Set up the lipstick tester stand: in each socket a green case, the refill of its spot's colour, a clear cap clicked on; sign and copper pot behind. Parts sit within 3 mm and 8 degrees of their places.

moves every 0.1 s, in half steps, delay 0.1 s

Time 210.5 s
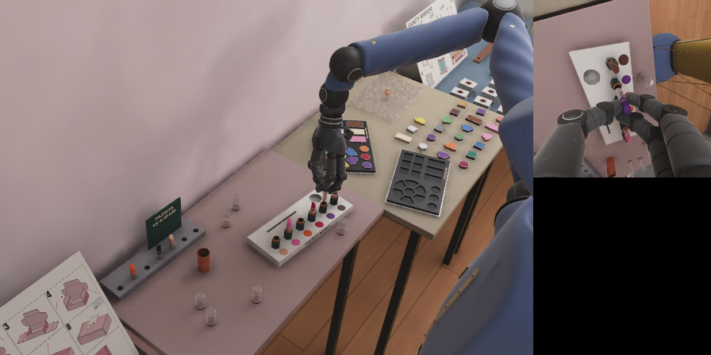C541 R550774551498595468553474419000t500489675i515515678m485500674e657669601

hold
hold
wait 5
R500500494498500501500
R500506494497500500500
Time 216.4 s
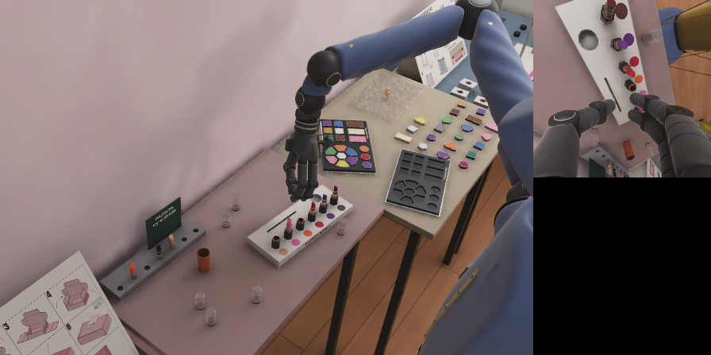C541 R528773542491595469535474410021t500478676i515521678m485521678e641667600

R397496456503538503500
R396494455503538503500e415502483
R394494456503538503500e415500480
R394496456503540503500e411502476
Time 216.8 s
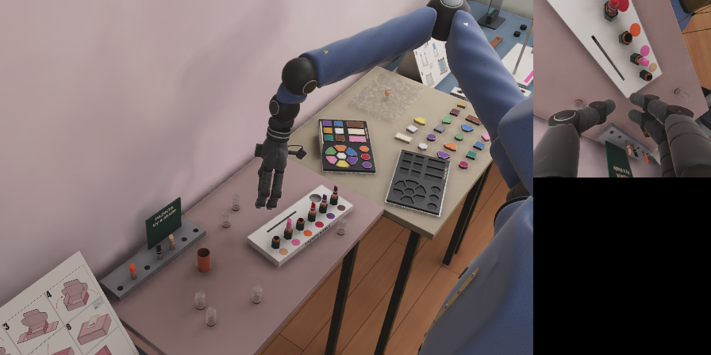C541 R506772534484595475511476403021t500478676i515521678m485521678e622667597

R394496456503540503500e413504475
R394494456504540505500e406504467
R397496456503540503500e404504461
R394496456503538503500e401504455
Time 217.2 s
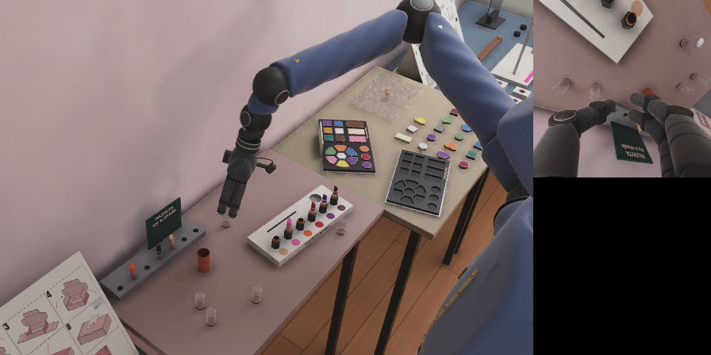C541 R481772524476596483480478405021t500478676i515521678m485521678e596666588

R394494456503536503500e403504451
R394498456503534503500e402508447
R398502458503532503500e404512443
R412510465503526503500e420514450
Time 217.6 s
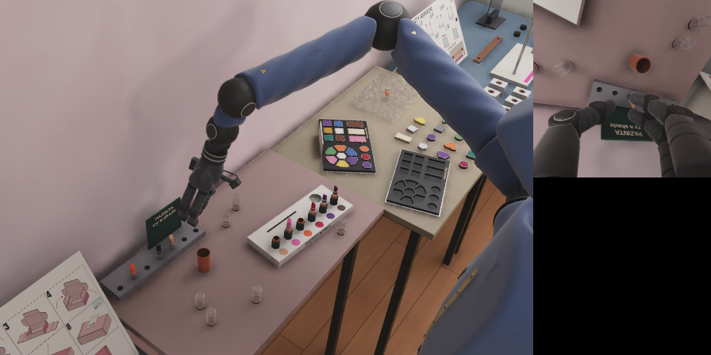C541 R459772515472596490458479412021t500478676i515521678m485521678e576666576

R434520472503518503500e437520459
R463524484503512503500
R484522493503508503500
R496516498
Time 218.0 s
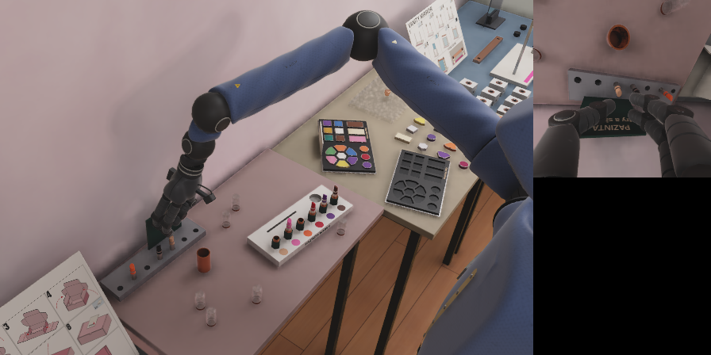C541 R449777512470595495449480416021t500478676i515521678m485521678e566669570

R497510497
hold
R500500497
hold
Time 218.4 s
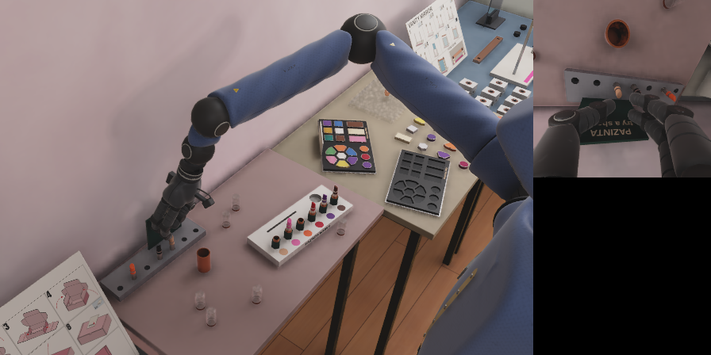C541 R449779512470595495449479416021t500478676i515521678m485521678e566670570

hold
hold
R499514498
R497532500
R498544501
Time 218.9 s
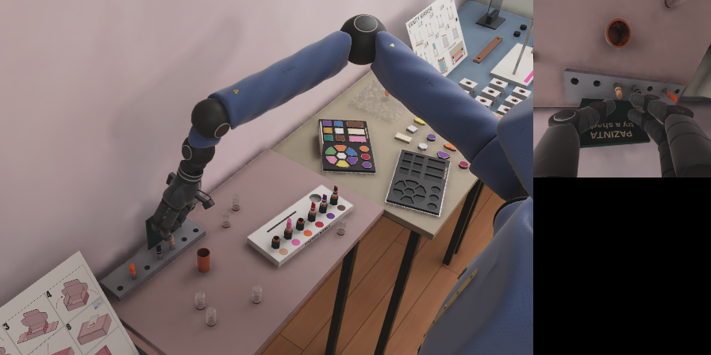C541 R449782512470595495449479416021t500478676i515521678m485521678e565672570

R500542500500502500500
R502532499
R502520496
R500508497
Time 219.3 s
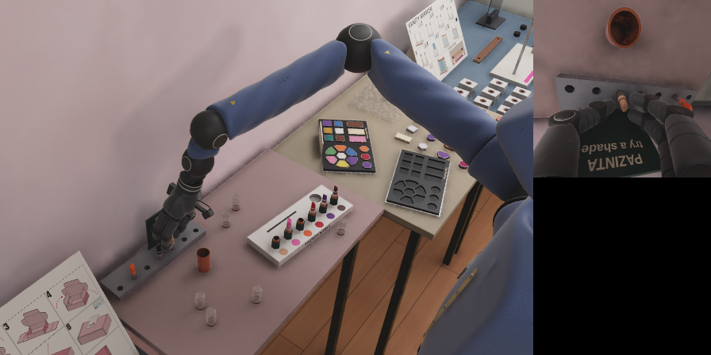C541 R449789512470595495448479417021t500478676i515521678m485521678e564677571

hold
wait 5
Rt500504500i500496500m500495500
hold
Rt500504500i500496500
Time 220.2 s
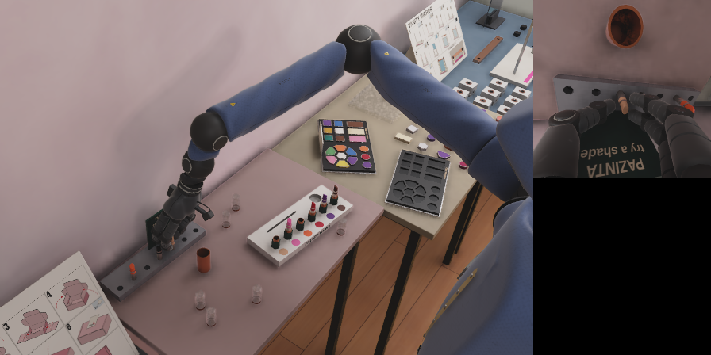C541 R448790512470595495448479417018t500479676i515520678m485519678e564678571

Rt500504500i500496500m500495500
Rt500504500i500496500m500495500
Rt500504500i500496500m500495500
Rt500504500i500496500m500495500
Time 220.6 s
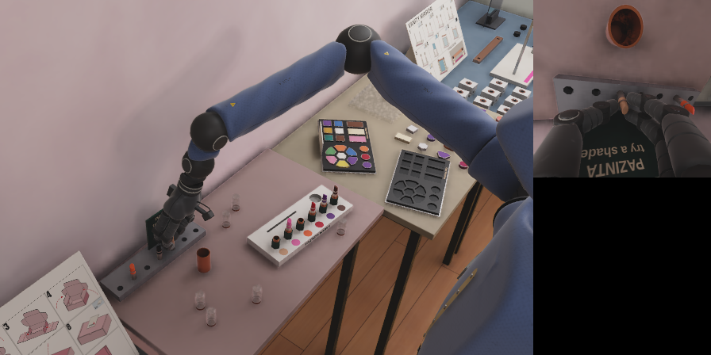C541 R448790512470595495448479417009t500484676i515516678m485514678e564678571

Rt500499500i500501500m500495500
Rt500501500i500499500m500498500
Rt500503499i500497499m500499499
Rt500507497i500494498m500498498
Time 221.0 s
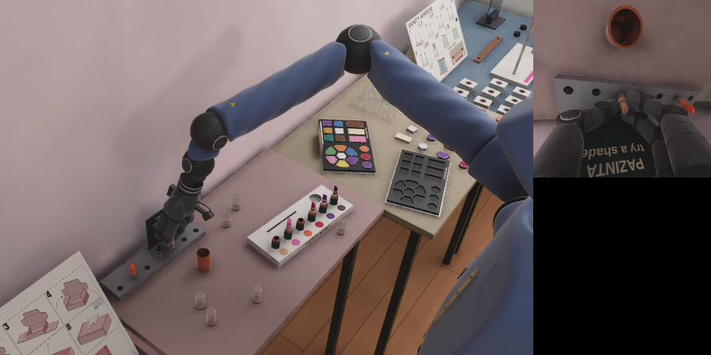C541 R449790512470595495448479417005t500485677i515515678m485509678e564678571

Rt500508497i500493497m500496498
hold
Ri500492497
hold
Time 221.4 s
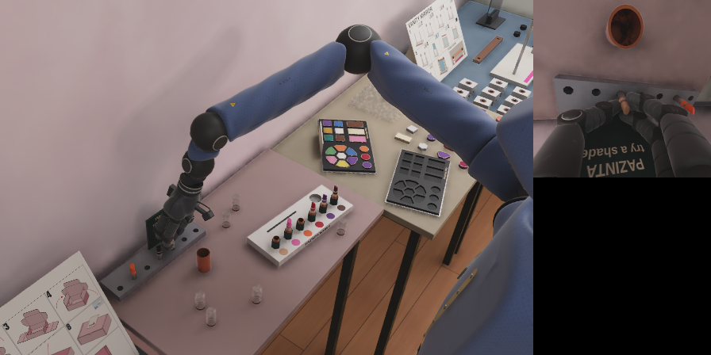C541 R448790512470595495448479417001t500487676i515515678m485506676e564678571

hold
Rt500512495i500487495m500495498
R500494497t500520490i500480492m500489494
R500482497t500522488i500478490m500487493e499488496
R503468497i500477490
